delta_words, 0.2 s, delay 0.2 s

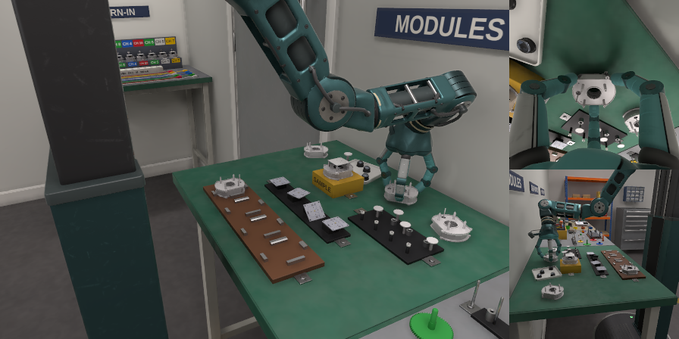R 327 400 756, 0 100 0, 55 0 -83, 59, tips 0 -38 152, 32 19 152, -33 19 152. Base. Camera 429, -1 42 91, 100 2 0

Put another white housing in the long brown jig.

R up 40 close 14t500511497i485492495m515492495 B500500500
